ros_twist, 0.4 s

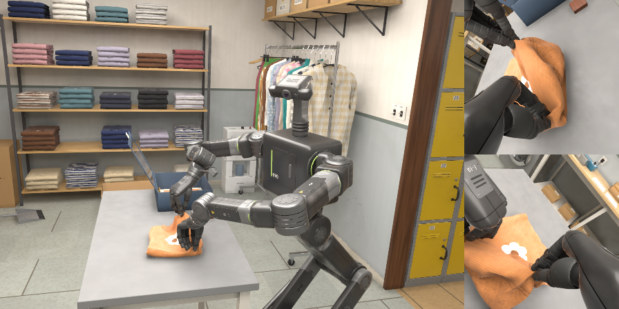R 424 -171 111, 0 -1 -100, 100 7 -1, 0, tips 13 41 126, 22 51 126, 2 51 127, -13 47 122, -28 49 109. L 438 -31 35, 0 0 -100, -7 100 0, 0, tips 13 -37 125, 19 -52 126, 4 -52 126, -12 -47 122, -27 -49 109. Base. Camera 982 1107 713, -50 -83 -26, -86 51 4

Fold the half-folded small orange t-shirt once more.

right_twist: {linear: {x: 0.053, y: 0.021, z: 0.040}, angular: {x: 0.02, y: 0.01, z: 0.25}}
right_gripper: {position: 0.000}
right_thumb: {thumb_x: 0.000, thumb_y: 0.000, thumb_z: 0.000}
right_index: {index_x: 0.000, index_y: 0.000, index_z: 0.000}
right_middle: {middle_x: 0.000, middle_y: 0.000, middle_z: 0.000}
right_ring: {ring_x: 0.000, ring_y: 0.000, ring_z: 0.000}
right_little: {little_x: 0.000, little_y: 0.000, little_z: 0.000}
left_twist: {linear: {x: 0.000, y: 0.000, z: 0.000}, angular: {x: 0.00, y: 0.00, z: 0.00}}
left_gripper: {position: 0.000}
left_thumb: {thumb_x: 0.000, thumb_y: 0.000, thumb_z: 0.000}
left_index: {index_x: 0.000, index_y: 0.000, index_z: 0.000}
left_middle: {middle_x: 0.000, middle_y: 0.000, middle_z: 0.000}
left_ring: {ring_x: 0.000, ring_y: 0.000, ring_z: 0.000}
left_little: {little_x: 0.000, little_y: 0.000, little_z: 0.000}
cmd_vel: {linear: {x: 0.000, y: 0.000}, angular: {z: 0.000}}
